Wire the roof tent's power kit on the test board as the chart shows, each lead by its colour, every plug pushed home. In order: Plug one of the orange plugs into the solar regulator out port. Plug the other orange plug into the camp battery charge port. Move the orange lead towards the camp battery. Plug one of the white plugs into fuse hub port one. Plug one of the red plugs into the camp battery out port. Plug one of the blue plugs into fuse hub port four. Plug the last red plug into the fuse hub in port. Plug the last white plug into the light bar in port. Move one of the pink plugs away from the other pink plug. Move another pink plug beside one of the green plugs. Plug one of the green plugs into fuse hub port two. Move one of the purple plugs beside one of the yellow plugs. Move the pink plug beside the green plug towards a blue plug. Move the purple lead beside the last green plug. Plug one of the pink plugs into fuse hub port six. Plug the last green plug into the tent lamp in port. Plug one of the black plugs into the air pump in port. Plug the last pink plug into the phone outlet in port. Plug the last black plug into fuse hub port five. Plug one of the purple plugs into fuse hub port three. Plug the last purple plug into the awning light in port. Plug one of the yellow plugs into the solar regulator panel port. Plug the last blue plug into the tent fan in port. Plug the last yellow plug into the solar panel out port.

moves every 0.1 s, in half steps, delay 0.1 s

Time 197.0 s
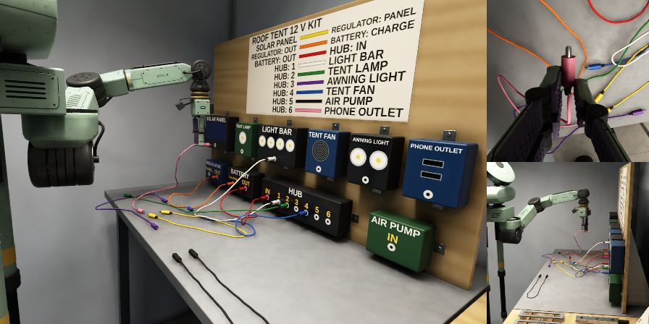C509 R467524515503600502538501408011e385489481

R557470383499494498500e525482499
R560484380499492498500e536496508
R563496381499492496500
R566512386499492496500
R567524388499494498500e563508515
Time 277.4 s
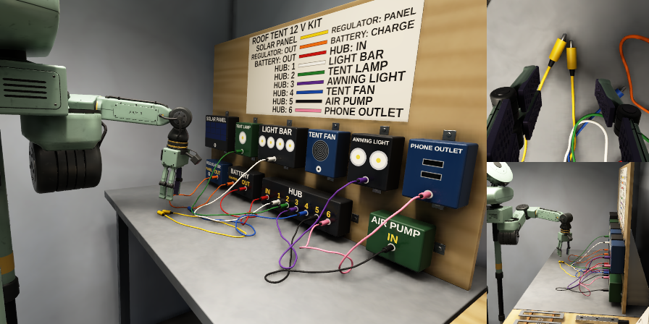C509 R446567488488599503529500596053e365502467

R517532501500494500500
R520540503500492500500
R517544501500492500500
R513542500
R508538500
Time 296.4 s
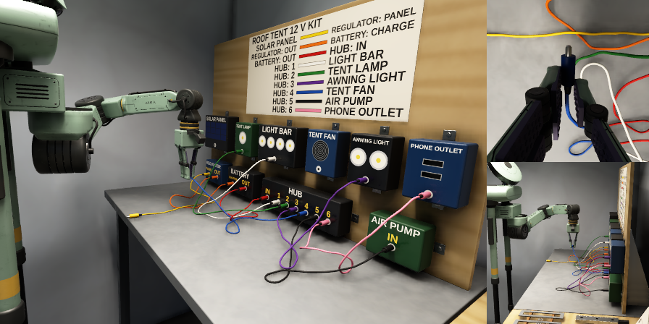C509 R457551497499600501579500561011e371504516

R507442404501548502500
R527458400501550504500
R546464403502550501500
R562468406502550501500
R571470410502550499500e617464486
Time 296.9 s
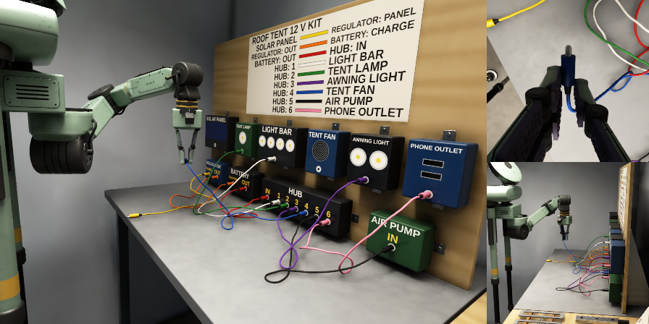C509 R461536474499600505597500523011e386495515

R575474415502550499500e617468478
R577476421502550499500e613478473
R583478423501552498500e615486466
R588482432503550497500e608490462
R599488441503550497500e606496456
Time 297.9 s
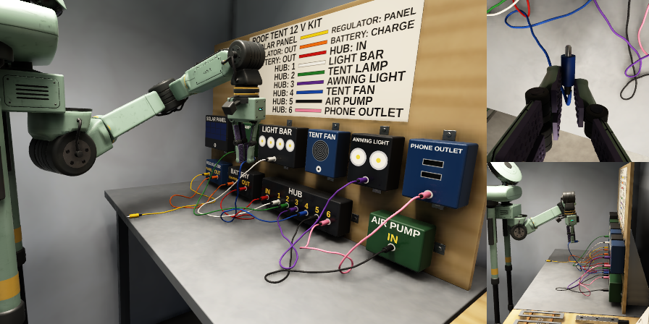C509 R512528442506600507577500436011e445492496

R619524527503536495500e555528467
R617522536501532496500e552530466
R600518541501522496500e541522469
R580512543
R552508535
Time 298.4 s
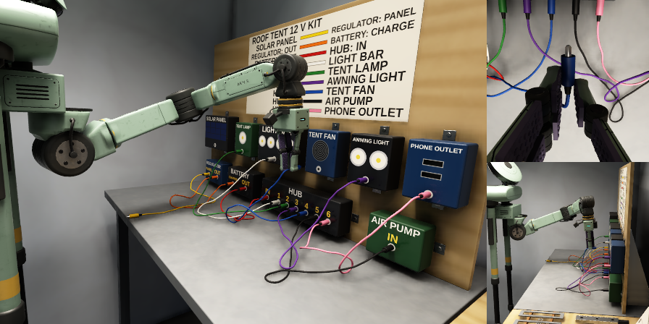C509 R539533449509599506557500418011e458498487

R533506526
R515504514
hold
R501500502
hold
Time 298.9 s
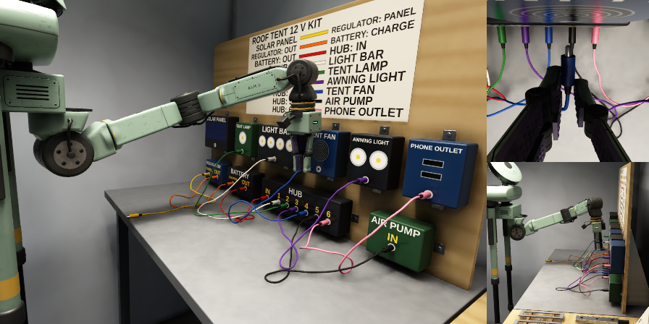C509 R545534454510599506557499418011e460499485

R502500501
R507500504496500507500
R513502509491500513500
R516504512
R515504510
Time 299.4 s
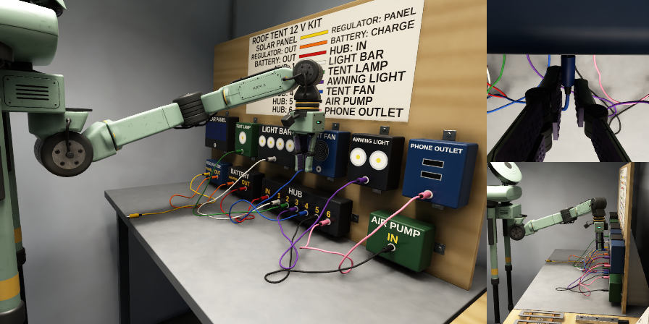C509 R548535455504600502558499418011e463500481

R513500509503500497500
R513500509505500494500
R511500509506500492500
R511500509507500489500
R513498509507500489500
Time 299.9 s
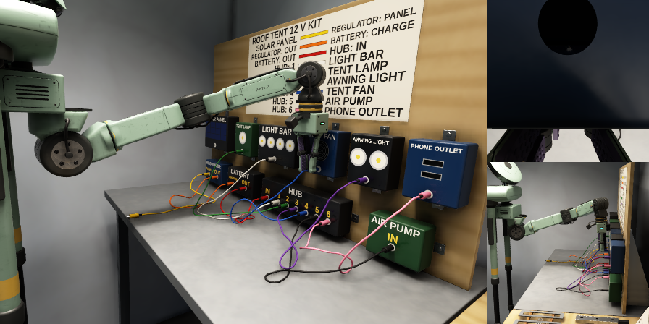C509 R550535457507600505557500418011e464500481

R514494511507500489500
R514494511505500490500
R511494509
Re494490502
R511496507503500495500
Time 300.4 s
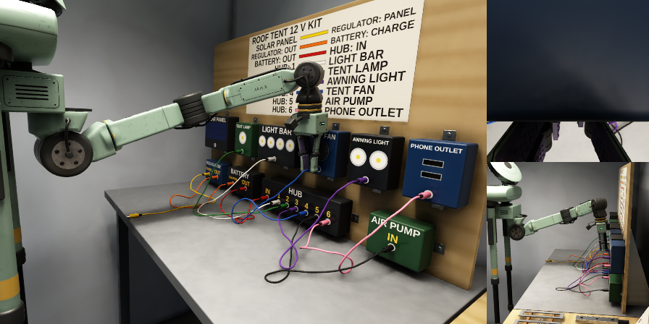C509 R551535458511599508557500418011e463500482

hold
hold
R506498505501500498500
R501498502499500498512
R500498500
hold
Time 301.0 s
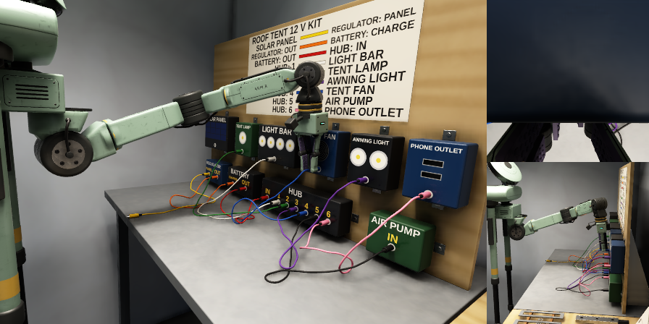C509 R551535458511599507557500418013e462499482

hold
R498496499
R490486495502500499500
R479472485503500497530
R452466466503506497500
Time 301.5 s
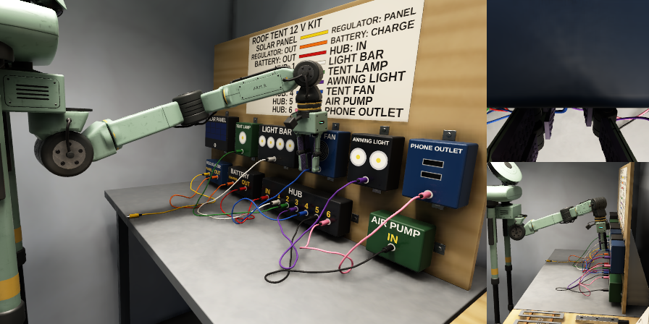C509 R550533457512599508557500418023e462498482

R425468451499516498500e460478535
R409484448498534501500e455486545
R407502455499550502500e454500549
R413522466499558502500
R414534478499562502500
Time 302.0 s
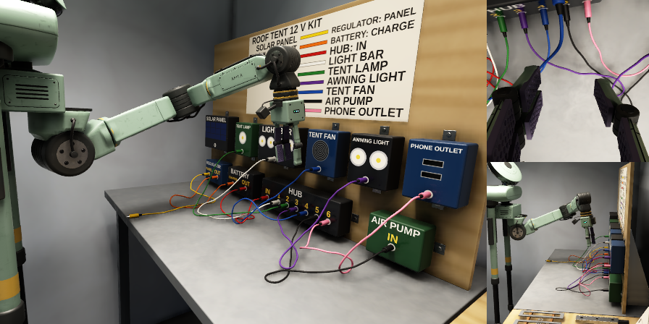C509 R532528446516599506538500408054e452494492

R418538491499564502500
R423538502499564504500
R426536510499564504500e455546547
R428534517501564502500e452546543
R430532523501566502500e438530544
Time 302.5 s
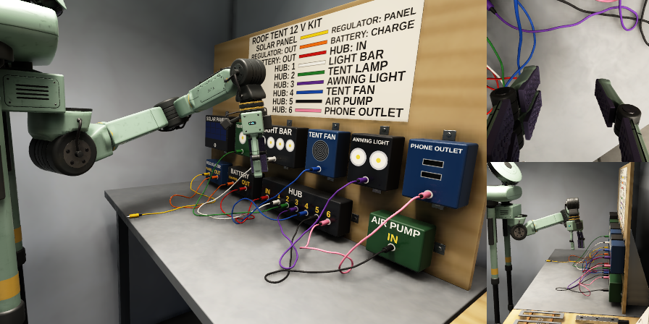C509 R512537444516599498484500401053e440505505

R433530526501566502500e434518538
R433526528499564504500e439528535
R434526530499564504500e445538531
R436526531501564502500e435522528
R439524533502564501500e436516523
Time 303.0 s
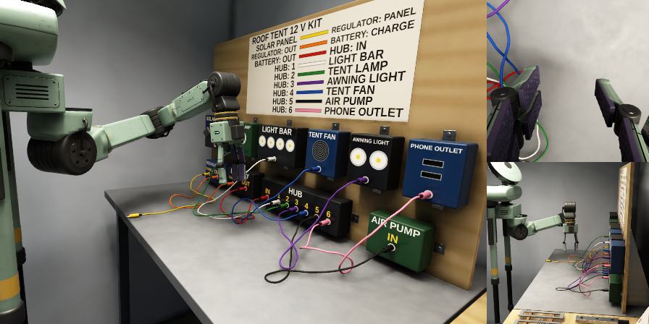C509 R492545452511599489428500431053e421514517

R437522533501564502500e433512520
R439524533501564502500e434514518
R437524533501564502500e429506515
R435524534502566501500e432504510
R436524536502564501500e431498506
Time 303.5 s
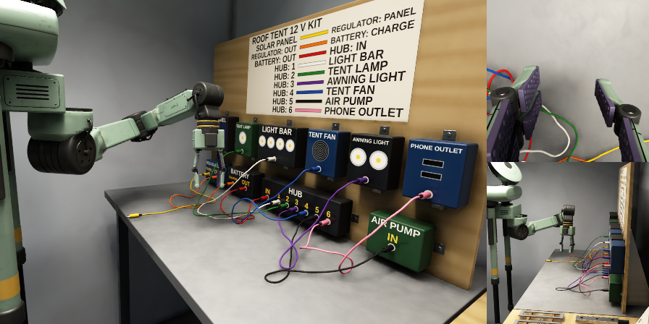C509 R476551460503599486402501481053e403517521

R434526536502564501500e428496503
R429526536501566502500e420488499
R427526536500566500500e420504497
R428526538502562499500e416498492
R427528541502562499500e410490485
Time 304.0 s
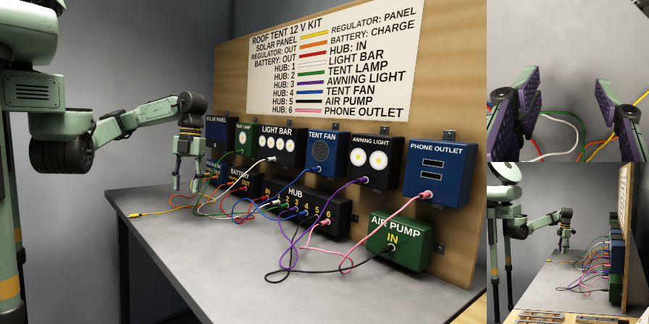C509 R460557469496599487405501533053e386517521

R421530542502562501500e404490480
R421530542501558502500e402488473
R427528541500550500500e407498469
R439522535500538500500e422500471
R455516524500524500500e446496474
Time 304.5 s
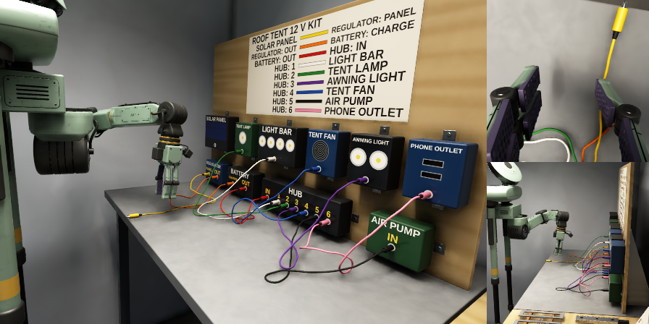C509 R441565479491599492434501575053e361515515

R469510515502512501500e463484480
R485504506e482486489
R497502503
hold
hold
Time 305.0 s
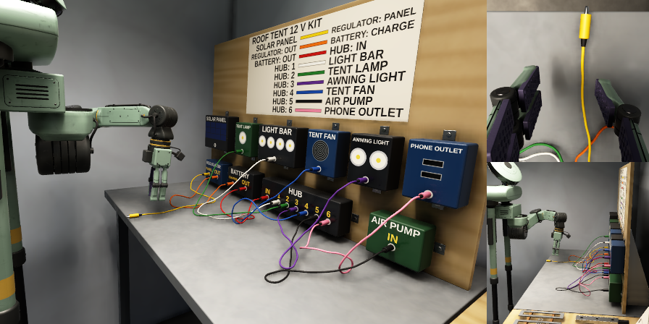C509 R434567483490599493443500582053e353514511

B499500500
B492504500
B480510500
B472514500
B473513501
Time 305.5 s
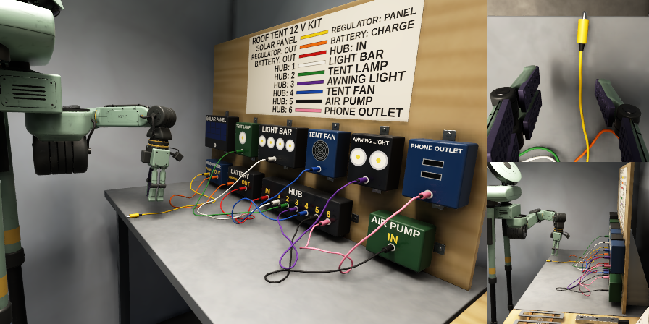C509 R429568482490599493443500582053e346514510

B485508501
hold
hold
hold
hold
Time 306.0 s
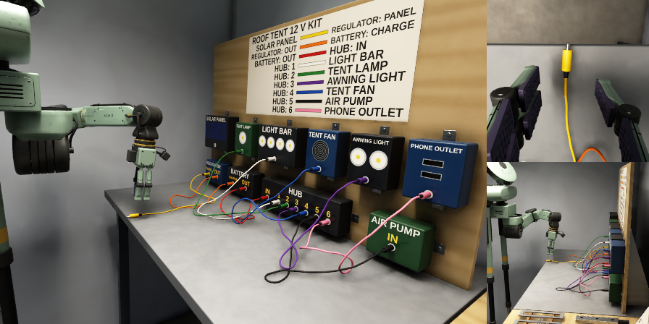C509 R422567481490599493443500582053e341514509

hold
R500500500
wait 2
R500508500500502500470
R499520498
R499534498500504500500
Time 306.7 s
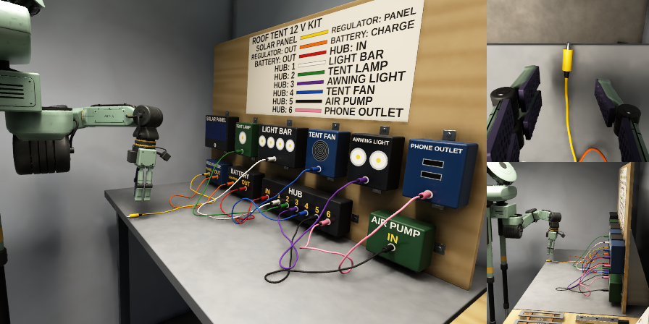C509 R422568481490599493443500582051e341514509

R499542498500506500500
R499546498500506500500
R499542498500504500500e499518502
R499534498e496512501
R498528499500502500500e500510500
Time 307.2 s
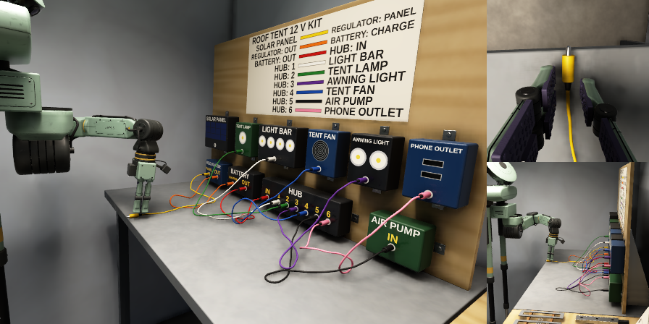C509 R422579481490599493446500584023e342520510

R500520500
R500512500500500500476
hold
hold
hold
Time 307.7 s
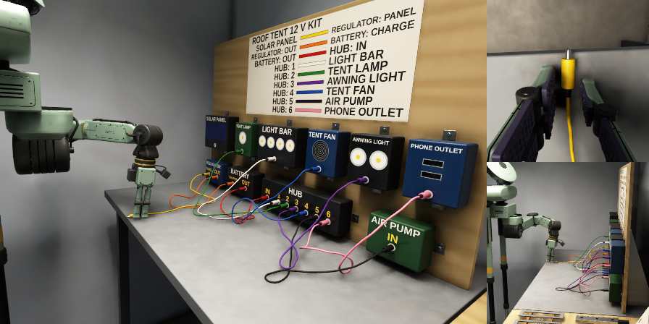C509 R422582481490599494447500585023e341522511

R500502500500500500500
hold
hold
hold
hold
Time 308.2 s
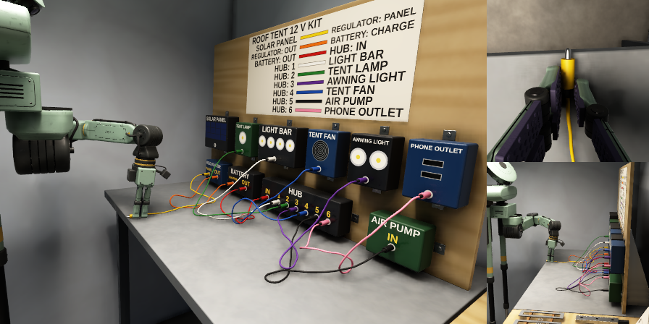C509 R422582481490599493447500585012e341522511

hold
hold
hold
R500482500
R500460500500496500500
R501430502500480500500e491458492
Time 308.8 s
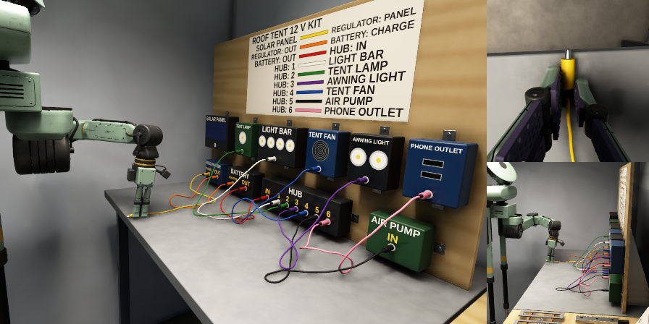C509 R422581481490599493447500585011e341521511

R499408502500460500500e487444485
R498400507498448501500e481438479
R498402513498442501500e480440475
R497410524498438501500e476442469
R494416535498434501500e473444464
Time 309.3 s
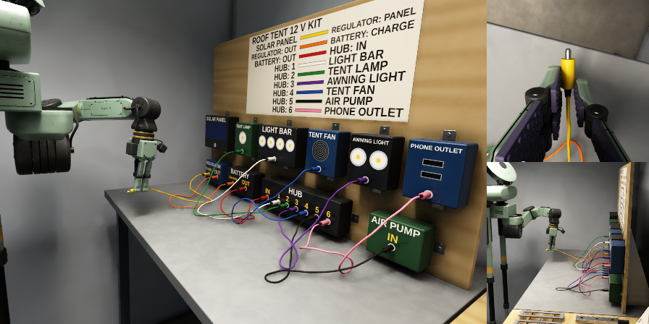C509 R421557483494599490418501558011e336505505

R491426547498434501500e475452464
R490438557501434502500e475458466
R490452565501436502500e480464468
R492462571500436500500e483468472
R496470572500436500500
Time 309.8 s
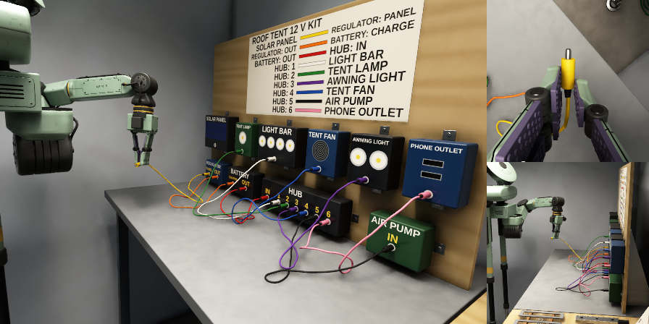C509 R419541495499599487400500508011e331496497

R501472573502434499500e502496499
R507476573502434501500
R510478576502434499500
R512482576500434500500e518498511
R514484575500434500500e521500515
